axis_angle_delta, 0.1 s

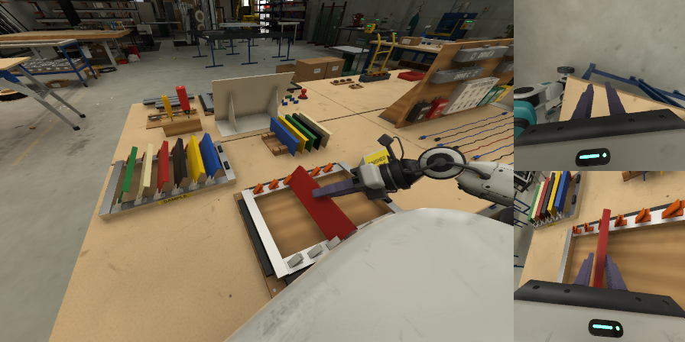R 301 -388 89, 60 37 -71, -18 -80 -57, 28. L 390 350 168, 0 0 -100, 97 22 0, 29. Base. Head -34 43. Camera 138 -47 488, 60 -41 -68, -57 -82 0

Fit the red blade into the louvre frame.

right position: 0.1 0.1 -0.1; rotation: -0.93 -0.34 -0.14 0.1; gripper: 3.1
left position: 0.0 0.0 0.0
base: 0.0 0.0 0.0
head: 0.1 0.0
